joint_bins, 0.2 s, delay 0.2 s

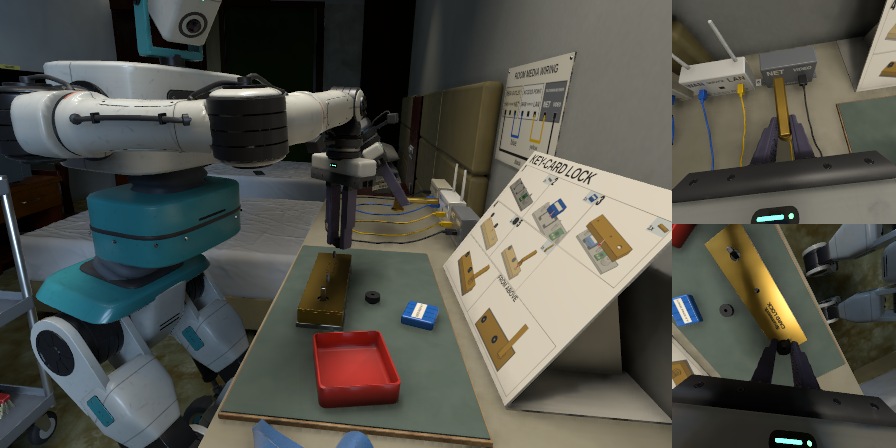R joints 92 -2 -85 89 -88 95 -154, 370 88 80, 0 0 -100, -91 42 0, 25. L joints 108 92 -104 135 -118 75 61, 435 401 104, 55 14 -82, 26 -97 0, 21. Torso joints 237. Base. Camera 609 -606 344, -32 90 -30, 94 35 4

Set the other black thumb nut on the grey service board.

128 127 127 111 127 127 142 31 128 128 128 128 128 128 128 23 128 128 128 128
